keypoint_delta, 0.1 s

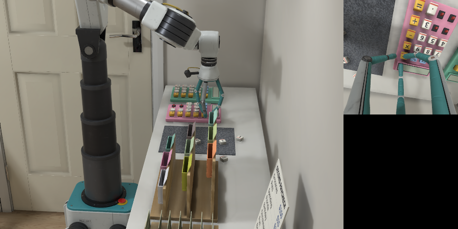R 137 813 1813, 0 100 2, 35 -2 94, 27, tips 0 -21 199, 16 6 194, -18 11 200. Base. Camera 853, 0 41 91, 100 0 0

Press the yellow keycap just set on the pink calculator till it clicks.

R500515496499500486506502504t500498500i507512511m498501500 B500500500
